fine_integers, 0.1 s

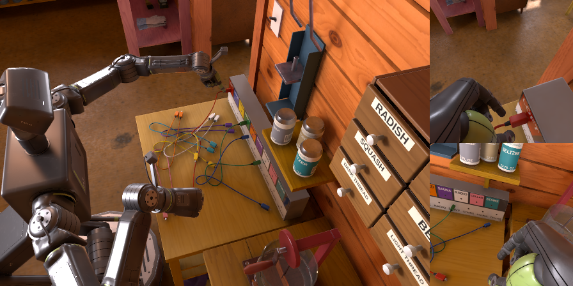R 400 -220 253, 9 37 -93, 97 -23 0, 12, tips 15 28 124, 15 66 125, 7 44 74, -10 40 66, -22 40 59. L 678 349 116, 47 -28 -84, 1 -94 33, 12, tips 15 -28 125, 15 -66 125, 6 -44 74, -10 -40 66, -22 -39 60. Base. Camera 323 -703 1125, 18 59 -78, 96 -28 1
39953,-21972,25323,-22530,-17741,-4426,1246,1481,2751,12426,1480,6634,12528,674,4359,7385,-969,4006,6581,-2178,3960,5903,67783,34942,11563,27340,1344,6773,1217,1501,-2787,12454,1515,-6615,12509,649,-4393,7428,-980,-4041,6624,-2154,-3866,5951,0,0,0

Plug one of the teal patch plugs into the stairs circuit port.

39937,-21969,25324,-22531,-17744,-4438,1244,1424,2766,12452,1455,6622,12540,659,4315,7319,-969,4010,6562,-2166,3960,5908,66855,35329,13046,27336,1334,6766,1220,1505,-2793,12455,1488,-6630,12503,625,-4393,7383,-983,-4048,6640,-2131,-3859,5944,25,-1,-5
